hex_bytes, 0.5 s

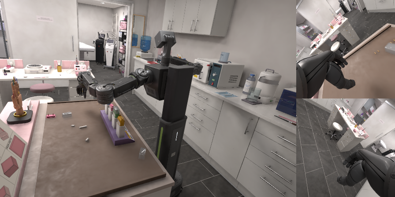R 139 399 1795, 0 100 0, -86 0 51, 35, tips 13 15 104, 18 63 105, 3 63 105, -10 64 103, -23 66 91. L -437 493 1235, 1 100 1, 53 0 -85, 47, tips 13 -10 104, 18 -69 105, 4 -69 105, -10 -69 102, -23 -71 91. Base. Camera 1452, 4 35 93, 99 -10 0

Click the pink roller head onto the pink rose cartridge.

80280580180080080090C80080080080080080080080080080080080080080080027799997E7F38008CD6A6800800800800800800800800800800800800800800800800800800
